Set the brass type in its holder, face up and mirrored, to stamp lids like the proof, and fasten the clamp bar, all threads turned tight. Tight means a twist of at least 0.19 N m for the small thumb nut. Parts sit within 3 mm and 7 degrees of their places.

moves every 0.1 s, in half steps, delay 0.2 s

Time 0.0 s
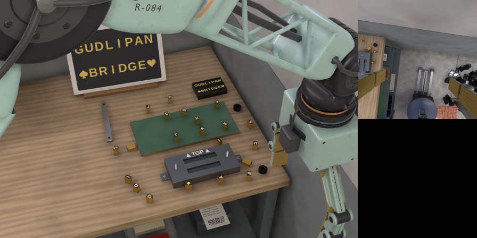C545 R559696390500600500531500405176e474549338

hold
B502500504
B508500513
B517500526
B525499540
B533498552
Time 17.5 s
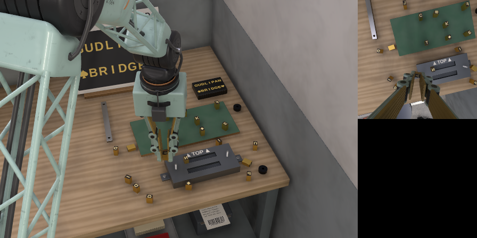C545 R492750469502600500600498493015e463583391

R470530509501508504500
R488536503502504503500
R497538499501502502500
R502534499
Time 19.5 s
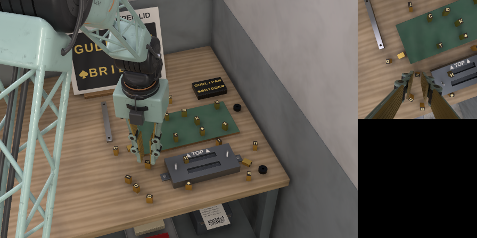C545 R480756475500600500598500480024e458586397

R501522504
hold
hold
hold
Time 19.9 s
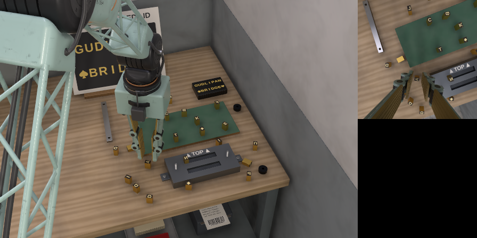C545 R480758477500600500598500480027e459588400

hold
R500500500
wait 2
R500510500
R500520500
R500524500
R500520500500500500473
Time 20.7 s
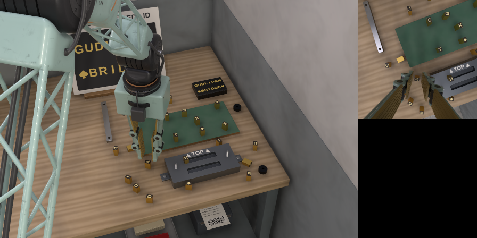C545 R480758477500600500598500480027e459588400

R500514500
hold
hold
hold
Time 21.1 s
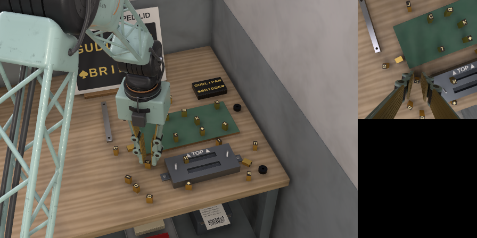C545 R480763478500600500598500481016e460590402

hold
R500496500
R500486500
R503472501500502500500
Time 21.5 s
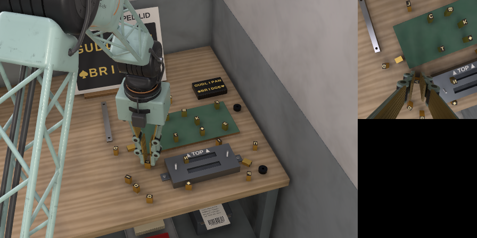C545 R480763477500600500598500481015e460590402

R512450499500510500500
R526436499500524500500
R552448498498550501500
R577476498498574501500
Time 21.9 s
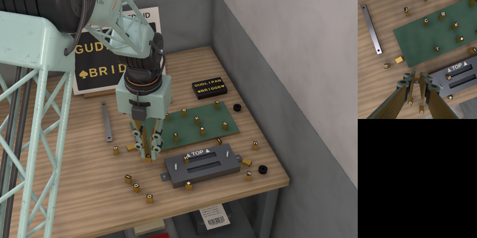C545 R482755477500600500597500475015e459587399

R588496498498584501500
R588500498500584500500
R581504498501576497500
R569506498499566496500
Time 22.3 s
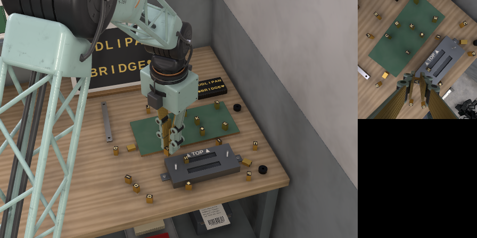C545 R498749477498600500570501428015e466586395

R549508498499548496500
R529510500499528496500
R512508499501512497500
hold
